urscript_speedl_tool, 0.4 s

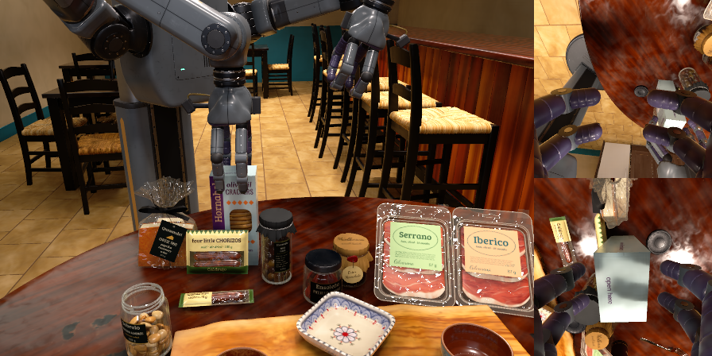R -72 305 801, 0 100 0, 2 0 100, 89, tips 22 -54 176, 22 54 176, -22 55 176, -22 -55 176. L 156 166 940, -35 93 12, -3 11 -99, 48, tips 22 34 156, 22 -33 156, -22 -33 156, -22 33 156. Camera 500, -1 37 93, 100 2 0

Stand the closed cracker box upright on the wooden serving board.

speedl(in_tool([0.002, 0.002, 0.066, 0.00, 0.00, 0.00]), a=5) # right
rq_move(123) # right
set_thumb([0.000, 0.013, 0.000]) # right
set_index([0.000, -0.006, 0.000]) # right
set_middle([0.000, -0.010, 0.000]) # right
set_ring([0.000, 0.006, 0.000]) # right
speedl(in_tool([0.000, 0.000, 0.000, 0.00, 0.00, 0.00]), a=5) # left
rq_move(173) # left
set_thumb([0.000, 0.000, 0.000]) # left
set_index([0.000, 0.000, 0.000]) # left
set_middle([0.000, 0.000, 0.000]) # left
set_ring([0.000, 0.000, 0.000]) # left
